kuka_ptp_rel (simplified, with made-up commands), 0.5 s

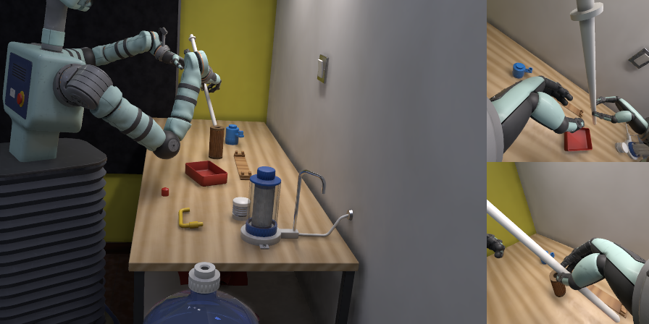R joints 55 13 3 111 71 -118 101, 574 -84 296, 14 73 -66, 98 -21 -2, 8, tips 12 28 104, 18 49 105, 3 50 105. L joints 76 57 -43 102 104 -59 115, 558 31 344, -13 -94 -32, -91 -1 42, 37, tips 13 -15 104, 18 -64 105, 4 -64 105. Torso joints 217. Base. Camera -489 -1662 640, 59 74 -31, 79 -60 7

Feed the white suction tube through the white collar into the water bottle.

R: PTP_REL {A1 1.01, A2 1.22, A3 1.35, A4 3.41, A5 8.88, A6 6.05, A7 5.15}
R: GRIP(0.0)
L: PTP_REL {A1 -0.03, A2 -0.01, A3 0.01, A4 -0.05, A5 0.03, A6 0.00, A7 -0.07}
L: GRIP(37.2)
